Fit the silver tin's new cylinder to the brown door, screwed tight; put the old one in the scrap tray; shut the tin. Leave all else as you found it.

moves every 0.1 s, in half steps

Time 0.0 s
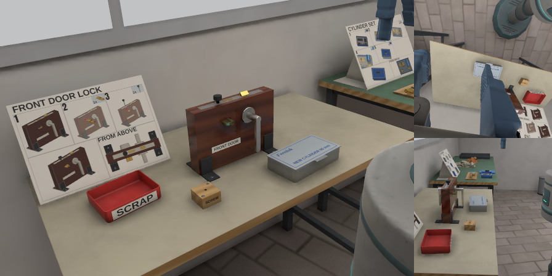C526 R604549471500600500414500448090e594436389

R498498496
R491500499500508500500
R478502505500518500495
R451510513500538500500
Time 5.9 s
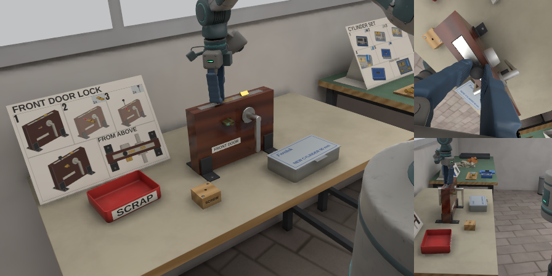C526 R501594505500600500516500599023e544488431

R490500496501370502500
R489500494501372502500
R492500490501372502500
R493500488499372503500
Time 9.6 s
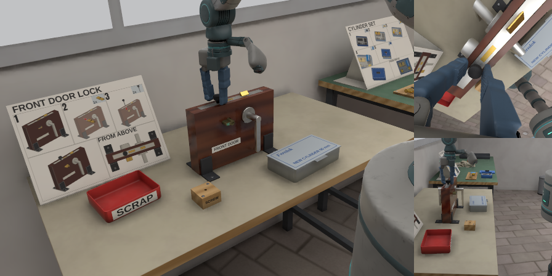C526 R503594500499600501577501436031e545482428

R487496490498628501500
R486496493498628501500
R486498497498628501500
R484498498500628500500
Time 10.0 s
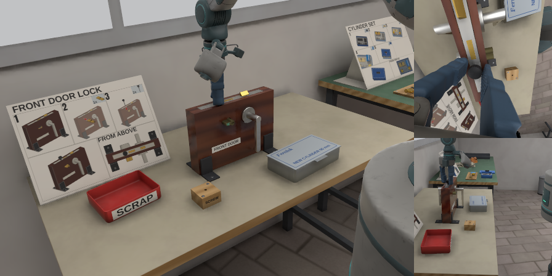C526 R501594499499600500498500400031e543483427

R486498502500628500500
R487498505500628500500
R490498508500628500500
R491496510500628500500
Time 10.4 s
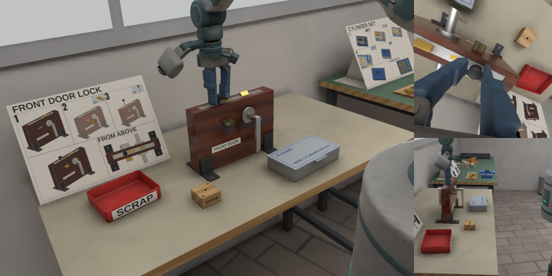C526 R498594500500600500420500439031e542486428

R495496513503628501500
R500498515503628501500
R503498514500626500500
R505498513500626500500
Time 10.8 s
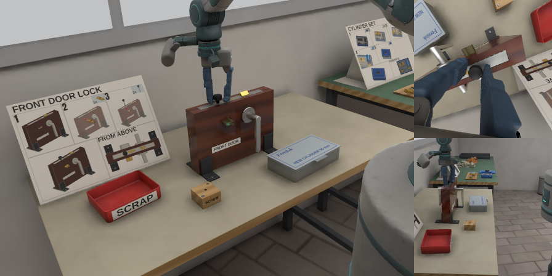C526 R497594503500600500403500524031e542489430

R509498511502628499500
R513496510502628499500
R516496507502628499500
R517496504500628500500
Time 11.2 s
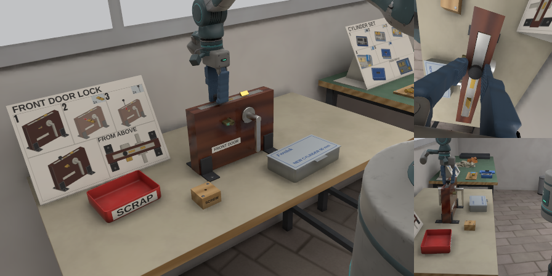C526 R499594506500600500458500591031e543490431

R518498501500628500500
R516496498500628500500
R513498490499628498500
R511498485499620498469
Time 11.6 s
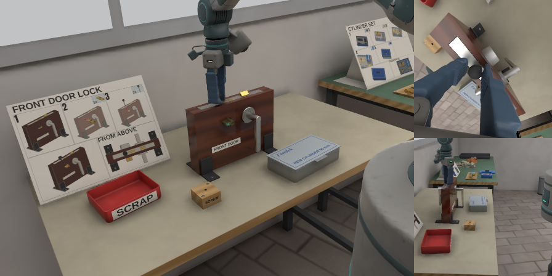C526 R502594506499600500535501594031e544488431

R506498489499578498500
hold
R500496496500504500500
hold
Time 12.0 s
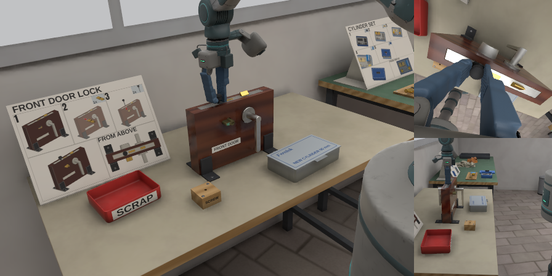C526 R503594504499600500573501568023e545487430

hold
R499496498500490500500
R496494500500450500500
R493494503500404500500
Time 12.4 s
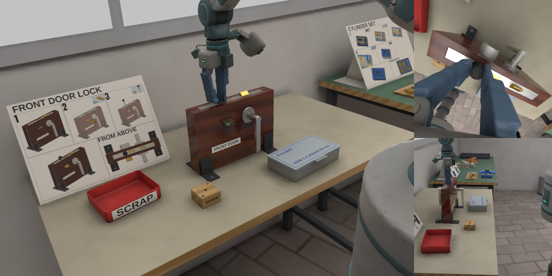C526 R503594505500600500570500572023e544487430

R490492502500378500500
R488492498501372502500
R488492496501372502500
R489492494501372502500
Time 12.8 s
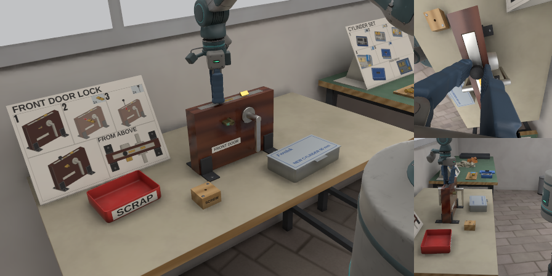C526 R500594505500600500493500600023e543489430

R489492489499372503500
R491492489499372503500
R494492485499372503500
R496492484499372503500
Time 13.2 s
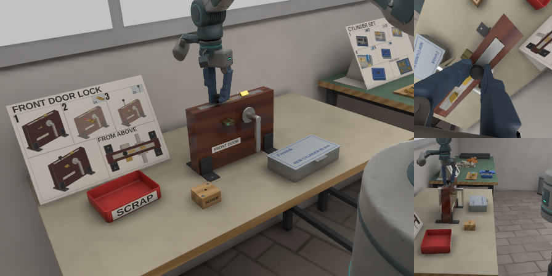C526 R498594504500600500418500557023e542488429

R499492483499372503500
R502492484498374501500
R504492483498374501500
R507492484498372501500
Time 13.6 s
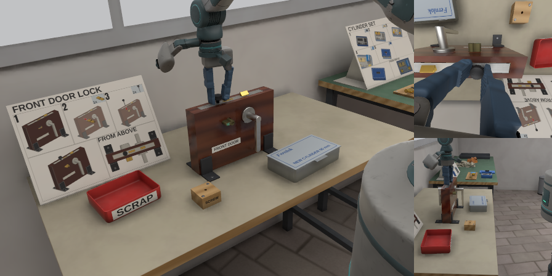C526 R498594502500600501404500471023e542486428

R510492487498372501500
R513492488498372501500
R514490492500372500500
R515490494500372500500
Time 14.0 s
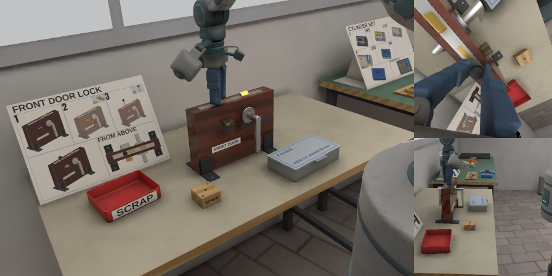C526 R500594500499600501474500403023e543483427

R514490498500372500500
R515490500499372498500
R514490503501372497500
R511490506502372499500
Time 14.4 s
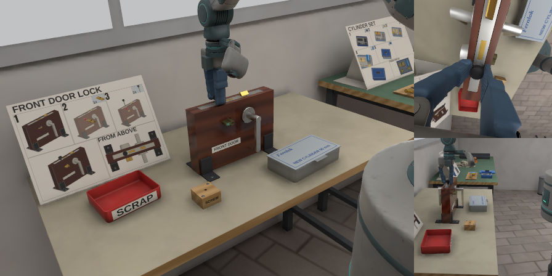C526 R502594500499600500559501419023e545483428

R509490507502372499500
R506490510502372499500
R504490509502372499500
R502490510503380501500
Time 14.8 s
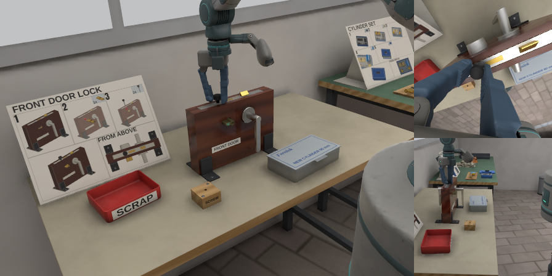C526 R503594502500600499600500496023e545484429

R500490506503422501500
hold
hold
hold
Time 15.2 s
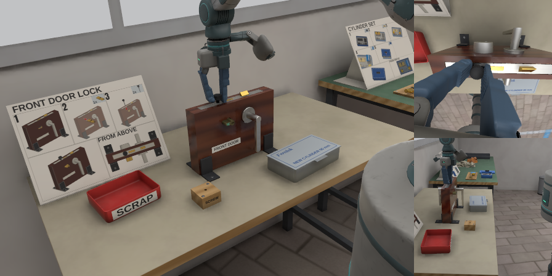C526 R503594503500600500595500530023e545485429

R501490497500500500510
R501490497500500500508
hold
hold
R501502493500526500500
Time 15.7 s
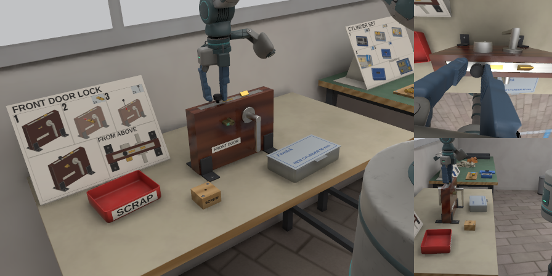C526 R504593503500600500595500530031e545485429

R506506489500574500500
R507506484500612500500
R503502481500628500500
R495498483500628500500
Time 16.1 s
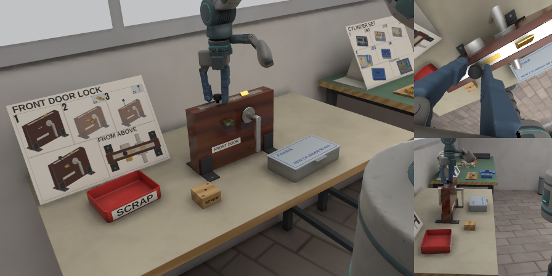C526 R504594501499600500594501465031e545483428

R491498482498628501500
R488498487498628501500
R487498490498628501500
R487498495500628500500
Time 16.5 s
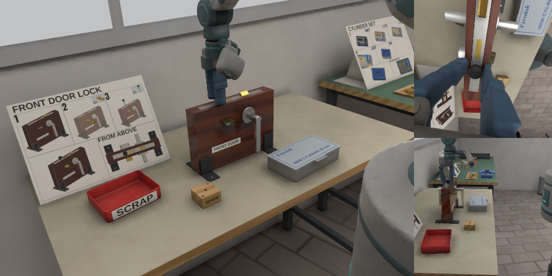C526 R502594499499600500531500405031e544482427

R486496497500628500500
R485496500500628500500
R486498503498628501500
R488500507500628500500
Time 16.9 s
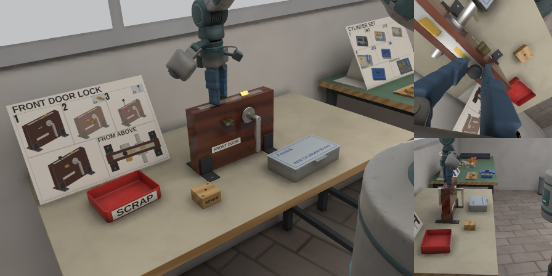C526 R498594499500600500445500416031e542484428

R491498510500628500500
R494496511501628502500
R499496513501628502500
R502496514502628499500
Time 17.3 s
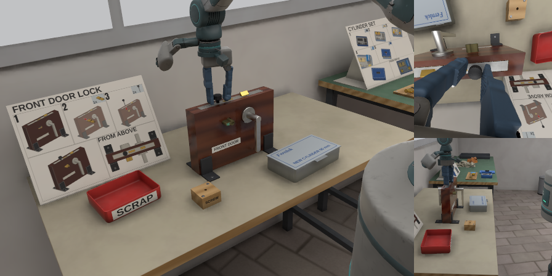C526 R497594502499600500400499491031e542487429

R503498514502628499500
R505498513502628499500
R511498511500628500500
R515496509500628500500
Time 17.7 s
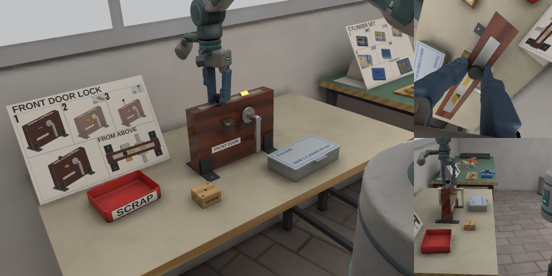C526 R498594505500600500431500572031e542490430

R518496506500628500500
R518496501502628499500
R516498498502628499500
R515498494499626498500
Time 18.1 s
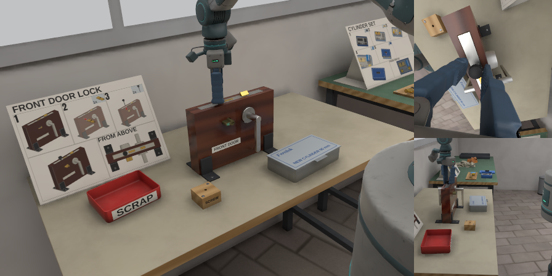C526 R501594506499600500514500599031e544488431

R513498488499626498500
R508496488499600498469
R503496490500554500500
R502496495500516500500
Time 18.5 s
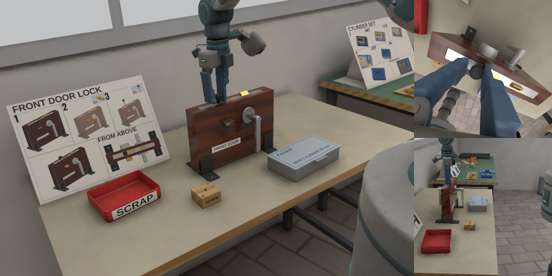C526 R503594505499600500572500570031e545486430

hold
hold
hold
R499496498500472500500
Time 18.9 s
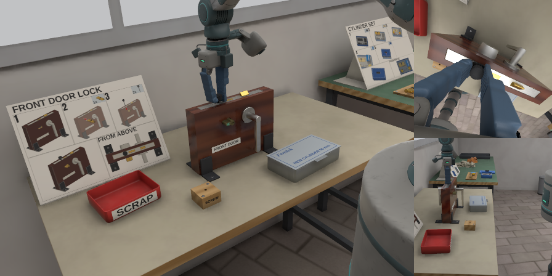C526 R503594505500600500573500568023e545486430

R496494500500426500500
R492494501500388500500
R489494500500372500500
R488494498501370502500
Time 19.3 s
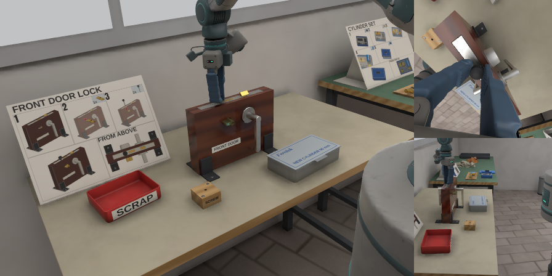C526 R501594505500600500517500599023e544488430

R489494494499370503500
R490494491498370501500
R491494489498370501500
R493492488499370503500
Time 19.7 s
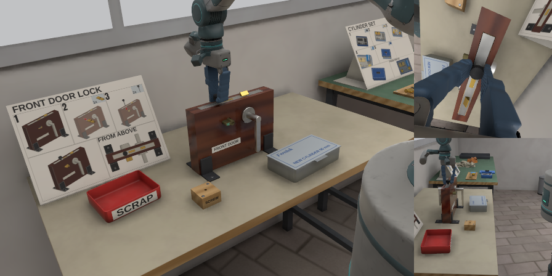C526 R499594505500600500433500574023e542488430

R496492484499372503500
R498492484500372500500
R500492485500370500500
R504492483498370501500
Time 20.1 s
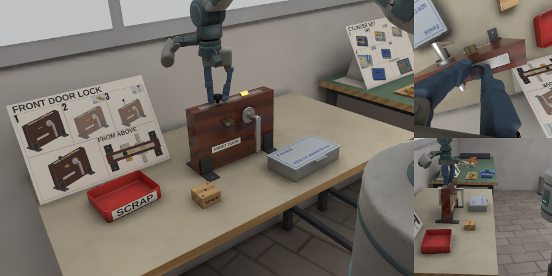C526 R498594502500600501400500494023e542486428

R507492484498370501500
R509492485498372501500
R511492489498372501500
R513492490500372500500
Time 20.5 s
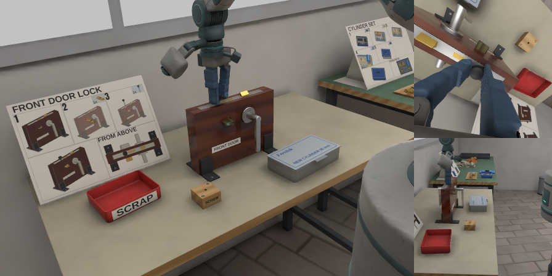C526 R499594500499600501435500424023e543484428

R514492492500372500500
R514492497499374498500
R514492498499374498500
R513492501499372498500
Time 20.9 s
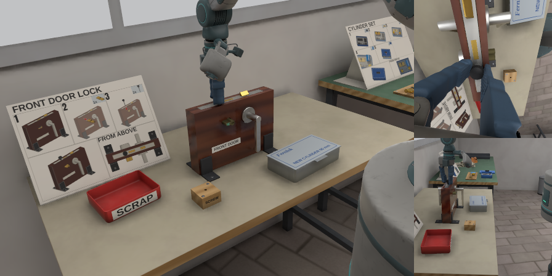C526 R501594500498600500529501404023e544482428

R512492504501372497500
R509492507502372499500
R508492508502372499500
R506492508502372499500
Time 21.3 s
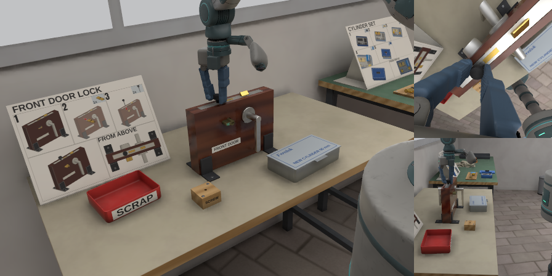C526 R503594501499600499593501463023e545483429

R502492510502372499500
R500492506503398501500
R501492502503446501500
hold
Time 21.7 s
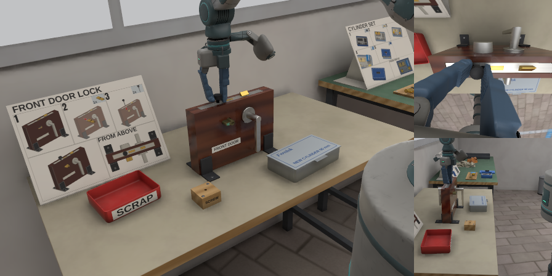C526 R503594503499600500595501530023e545485429

hold
R501492497500500500500
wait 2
R501492497500500500510
R501492497500500500508
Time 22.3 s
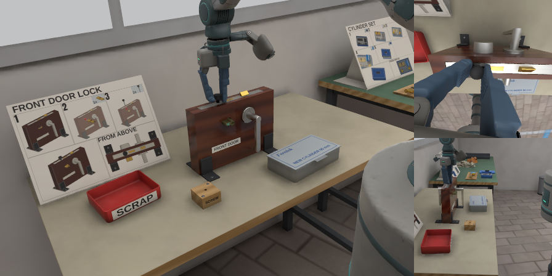C526 R503594503500600500595501531023e545485429

hold
hold
R500498496500510500500
R503502492500550500500
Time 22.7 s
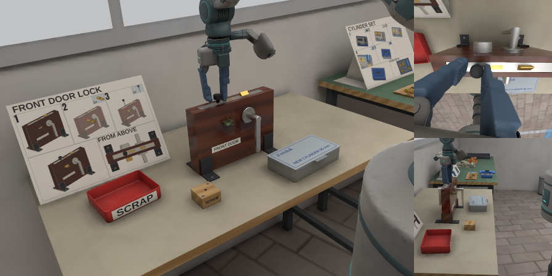C526 R504593503499600500597501526031e545485429

R507504486500596500500
R505502481500622500500
R499498481500628500500
R493498483500628500500
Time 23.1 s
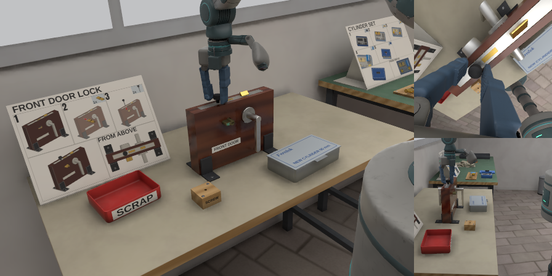C526 R504594501499600501589501455031e545482428

R490498487498628501500
R488498492498628501500
R488498496498620501469
R491498499500580500500
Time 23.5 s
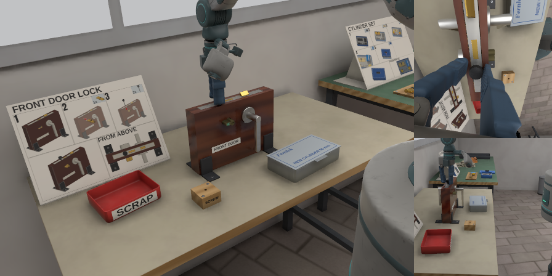C526 R501594499499600500514500401031e544483427

hold
hold
hold
R501496497500500500500
R503496497500492500500
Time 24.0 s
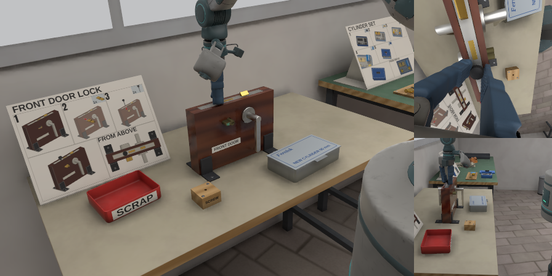C526 R501594500499600500508500400023e544483428

R506494500500450500500
R511494500500404500500
R512492504500378500500
R511492506500372500500
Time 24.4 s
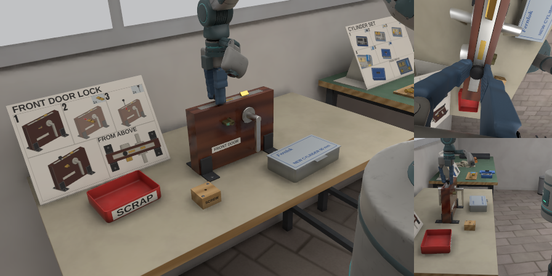C526 R502594500499600499559500419023e544483428

R509492507502372499500
R506492508503372501500
R504492509503372501500
R501490508503380501500
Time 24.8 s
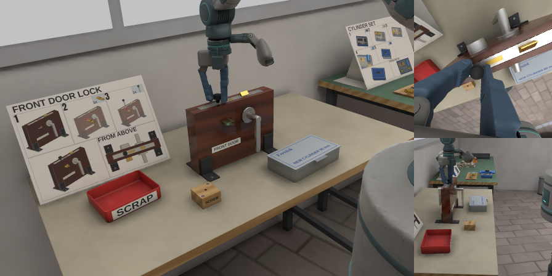C526 R503594502499600499600501496023e545484429

R500490504502422499500
R501496502502468499500
hold
hold
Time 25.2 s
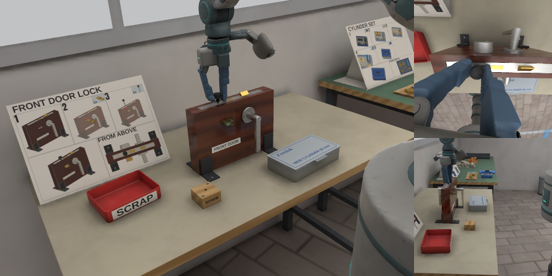C526 R503593503500600500595500530023e545485429

hold
R501484497
R501466497
R501440497
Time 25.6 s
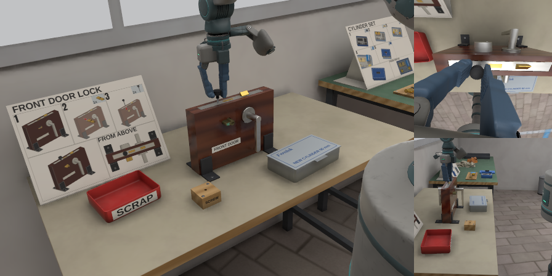C526 R503590503500600500595500530023e545483429

R500420496
R497412486498506501500
R492418469498520501500
R482444436500552500500
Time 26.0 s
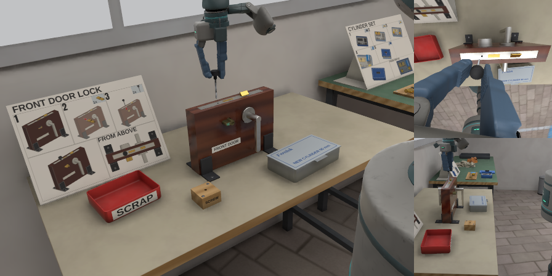C526 R502573500499600500598501521023e547475424

R474472405499580498500
R469500387499598498500
R469516387497602499500
R471538397498602501500
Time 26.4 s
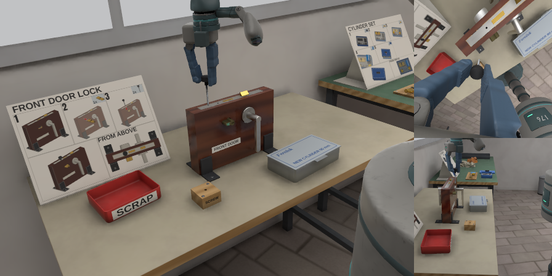C526 R496574478500600501589501455023e545463412

R475556407498602501500
R478574416498602501500
R482584425498602501500
R483590431498602501500
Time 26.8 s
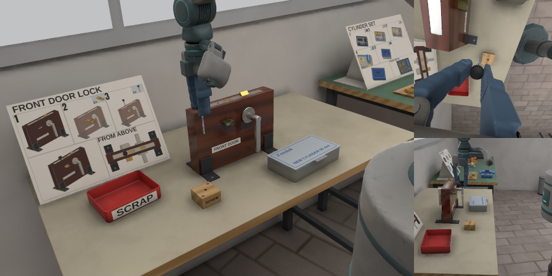C526 R491590462500600500538500407023e539463408

R483590433500604500500
R483590431500604500500
R484588435501596502500
R489578453501570502500
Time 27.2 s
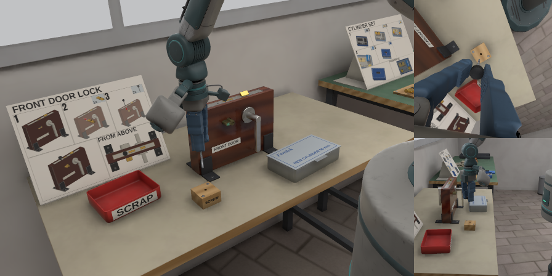C526 R487609449501600500470500405023e531470407

R495564472501542502500
R500540489
R503522497
R504506498
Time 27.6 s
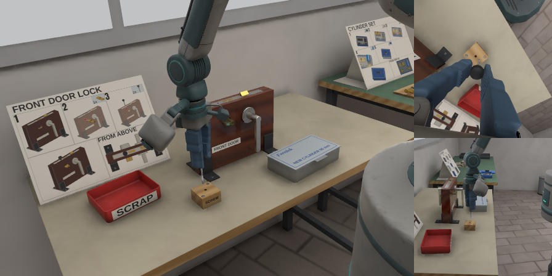C526 R486617447500600500459500409023e527475408

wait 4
R502498499
hold
R503498501
R503498501
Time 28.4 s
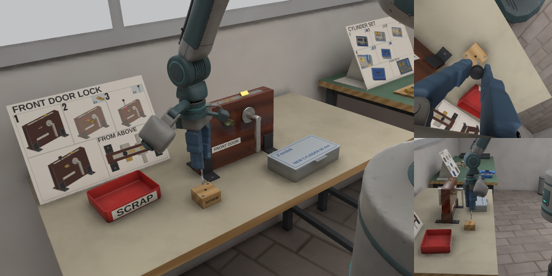C526 R486617447500600500459500409023e527476409

hold
hold
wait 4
R504504505
R507510512
